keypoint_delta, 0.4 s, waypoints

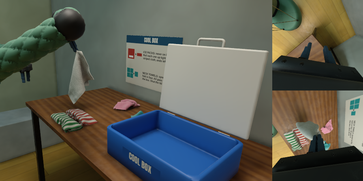R -386 113 1328, 32 91 27, 68 -42 61, 3. L -814 367 1491, -1 100 0, 17 0 99, 41. Camera 525, 1 27 96, 100 -3 0

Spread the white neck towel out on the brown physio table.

R445502519504497504498501498 L500500500
